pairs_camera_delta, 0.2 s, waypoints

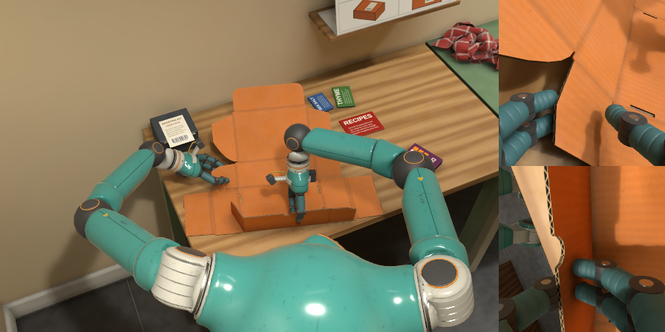R 132 128 1594, 4 85 53, -11 -52 85, 0, tips 0 -15 145, 12 0 144, -12 0 145. L -83 23 1713, 76 24 60, 38 58 -72, 40, tips 0 29 145, 12 -28 146, -12 -28 146. Base. Camera 1364, -2 -64 -77

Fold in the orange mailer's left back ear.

R: position x=+0 y=+5 z=+1 rotation rx=-0.3 ry=+0.2 rz=-0.4 thumb thumb_x=+0 thumb_y=+24 thumb_z=-13 index index_x=+0 index_y=-12 index_z=-6 middle middle_x=+0 middle_y=-13 middle_z=-6 | L: position x=+0 y=+10 z=-3 rotation rx=-0.1 ry=+0.0 rz=+0.4 grip=-1 thumb thumb_x=+0 thumb_y=+1 thumb_z=-1 index index_x=+0 index_y=+0 index_z=+0 middle middle_x=+0 middle_y=+1 middle_z=+0 | base forward=+0 left=+0 turn_left=+0.0
